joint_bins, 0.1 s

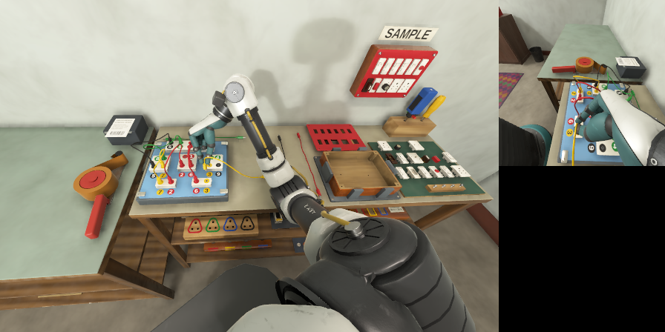R joints 38 25 110 75 -115 12, 462 -192 153, -43 31 -85, 76 64 -15, 0, tips 14 36 126, 18 51 125, 7 45 66, -10 41 59, -22 41 53. Torso joints 284. Base. Head -38 46. Camera 96 -53 578, 48 -42 -77, -61 -79 5

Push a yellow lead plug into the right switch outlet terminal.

129 129 129 129 128 129 0 128 128 128 128 128 128 128 128 128 128 128 128 128 128 128 128 128 128 128 128 128
